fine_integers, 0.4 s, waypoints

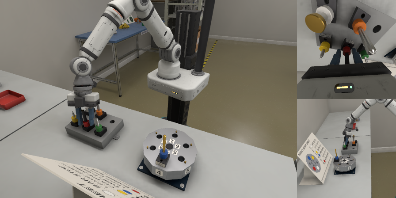R 703 0 79, 28 20 -94, -57 82 0, 36. Camera 943 513 529, -65 -51 -56, -61 79 -1
70290,-16,7930,-8318,26791,1493,3634

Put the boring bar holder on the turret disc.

70266,-14,7904,-8433,26752,1514,34
